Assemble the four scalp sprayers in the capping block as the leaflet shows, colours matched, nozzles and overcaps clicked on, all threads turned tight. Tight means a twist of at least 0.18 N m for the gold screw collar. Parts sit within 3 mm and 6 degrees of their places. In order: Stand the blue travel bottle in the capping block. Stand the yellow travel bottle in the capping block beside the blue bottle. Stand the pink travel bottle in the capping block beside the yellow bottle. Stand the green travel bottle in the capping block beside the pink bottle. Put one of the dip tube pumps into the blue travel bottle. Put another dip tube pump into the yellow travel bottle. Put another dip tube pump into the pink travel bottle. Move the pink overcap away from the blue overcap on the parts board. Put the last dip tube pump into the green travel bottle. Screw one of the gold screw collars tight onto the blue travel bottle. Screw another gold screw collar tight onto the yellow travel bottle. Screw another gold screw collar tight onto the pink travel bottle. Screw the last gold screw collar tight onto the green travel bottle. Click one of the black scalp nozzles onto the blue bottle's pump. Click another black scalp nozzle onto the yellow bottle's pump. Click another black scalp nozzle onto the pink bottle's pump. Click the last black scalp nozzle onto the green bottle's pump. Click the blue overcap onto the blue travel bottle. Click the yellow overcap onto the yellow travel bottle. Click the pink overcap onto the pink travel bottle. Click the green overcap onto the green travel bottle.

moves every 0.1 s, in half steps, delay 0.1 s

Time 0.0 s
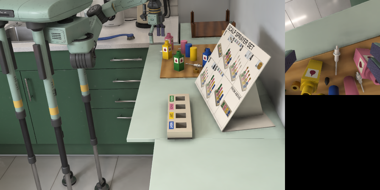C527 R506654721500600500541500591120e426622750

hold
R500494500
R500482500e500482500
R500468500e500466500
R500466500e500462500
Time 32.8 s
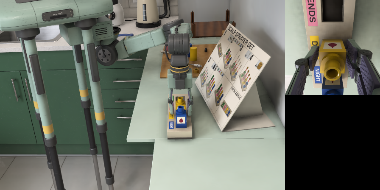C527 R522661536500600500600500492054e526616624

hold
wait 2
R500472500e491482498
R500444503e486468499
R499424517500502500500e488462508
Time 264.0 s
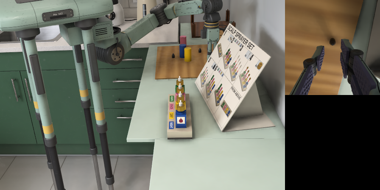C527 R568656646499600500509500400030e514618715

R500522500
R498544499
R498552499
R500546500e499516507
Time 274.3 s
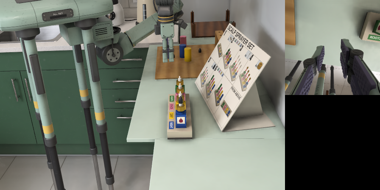C527 R518637611500600499509499400030e522610697

R561518594e452512587
R568516585e450502573
R576516578e458504556
R587518574e458494543
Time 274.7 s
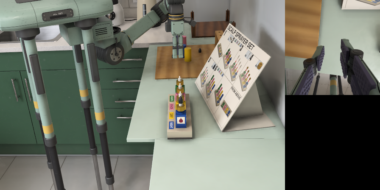C527 R531641630500600499509499400030e512612714

R590518566e472498529
R596516563e489510517
R595514557e505520507
R597516554e503506500
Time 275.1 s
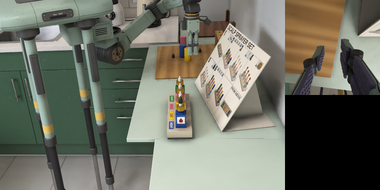C527 R550644644499600499509499400030e509614718

R597516554e499488494
R599514555e509494489
R600514554e520510485
R599516553e527516478
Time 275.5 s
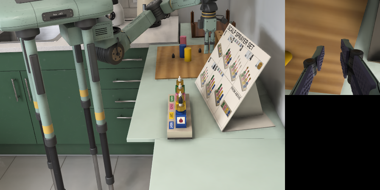C527 R570647655499600499509500400030e511614716

R599516553e530514472
R586512546e528510471
R573512537e524508473
R542508521
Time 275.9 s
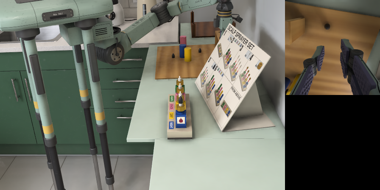C527 R589650666499600499509499400030e517616710

R516502505
hold
R500500497
R500504497
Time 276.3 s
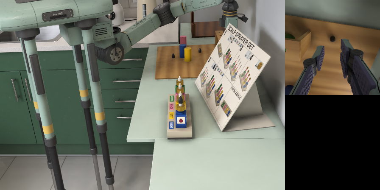C527 R593651668500600500509500400030e517617709

R498520499
R500540500
R499556502
R500562500
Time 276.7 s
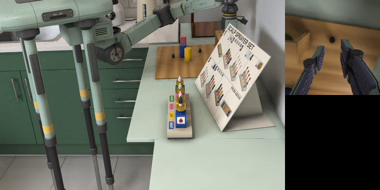C527 R592656668500600500509500400030e517621712

R500556500e496524515
R500544500
R500532500
R500524500
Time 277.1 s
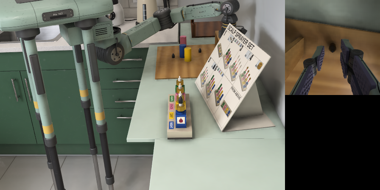C527 R592667668500600500509500400030e517625714

R500514500
hold
hold
R498500499500500500470
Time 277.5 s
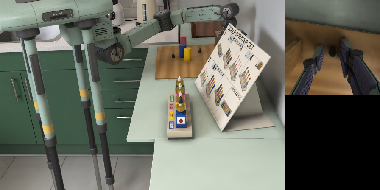C527 R592669668500600500509500400030e517626714

hold
R500500500
hold
hold
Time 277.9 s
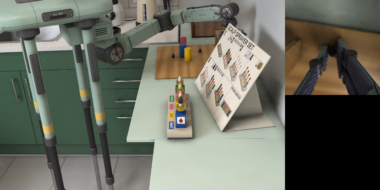C527 R592669668500600500509500400013e517626714

hold
hold
hold
hold
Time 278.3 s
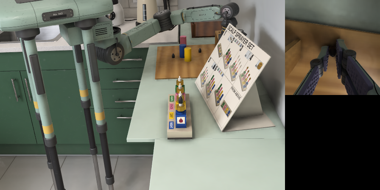C527 R592669668500600500509500400012e517626714

hold
R494476495
R483454489
R457452471e485470506
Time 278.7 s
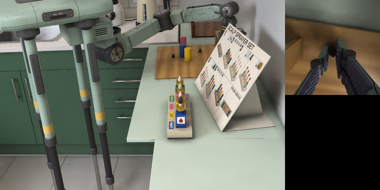C527 R591666667500600500509500400012e517626714

R430464453e479472514
R415472443e479480517
R414476442e482482514
R414476442e484478508
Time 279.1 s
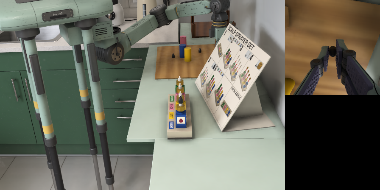C527 R577659658501600500509500400012e513620717

R412476440e488480503
R412476440e490480500
R414476442e494478495
R414476437e499474489
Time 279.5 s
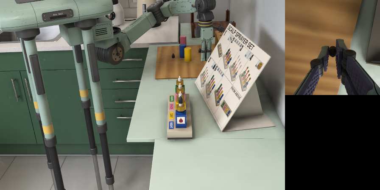C527 R557653644501600500509500400012e509615718

R418476433e505474481
R422474428e509468469
R426474423e514466460
R432472418e519462451
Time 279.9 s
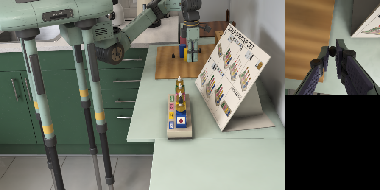C527 R540648629500600500509500400012e511608712

R439472413e533478439
R444472407e546492426
R454474407
R460472402e539488409
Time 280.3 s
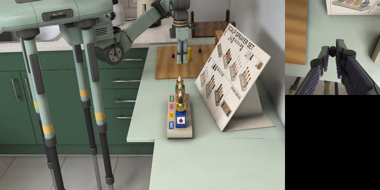C527 R530643613500600500509500400012e516605702

R469474401e539494403
R475476399
R482476397e526492393
R489474394e524504389
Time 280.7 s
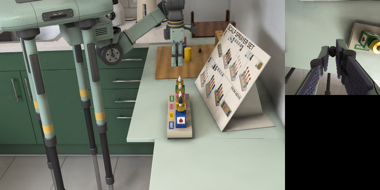C527 R523637589500600500509501400012e525601676

R495476394e513500387
R499478395e498488393
R500476393e488484393
R499476395e482486397
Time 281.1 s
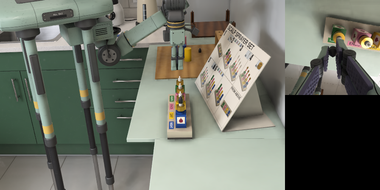C527 R522631567499600501509501400012e526600652

R502478394e476492395
R504478396e469494394
R502482397e464500395
R501508412e470510412
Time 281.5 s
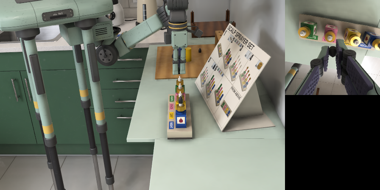C527 R522627545499600501509501400012e519599629

R502536427e481520437
R505552458
R502548484
R503530500
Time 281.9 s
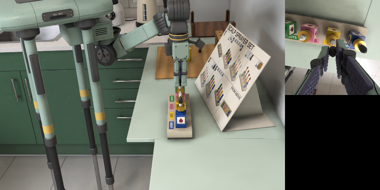C527 R522635535500600500509500400012e518603620

hold
hold
hold
R502512501
R500522503
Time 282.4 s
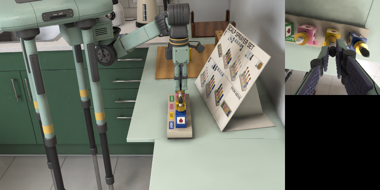C527 R522637535500600500509500400012e519604621

R500524503
R499520502
R500520500
R502524501
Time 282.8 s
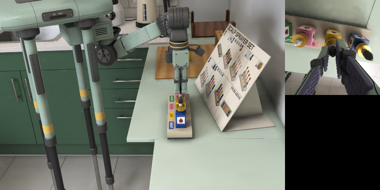C527 R522640536500600499509499400012e520606622

hold
R500512500
R500504500
R502494501e494490498
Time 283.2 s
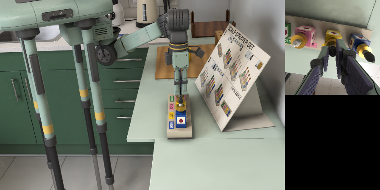C527 R522641536500600499509499400012e521606622

R502484501
R500476500
hold
R500494500
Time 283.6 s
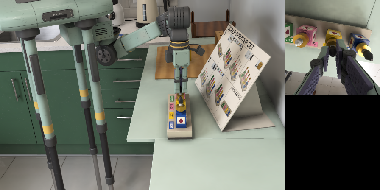C527 R522638536500600500509500400012e519604622

R500498500
hold
hold
hold
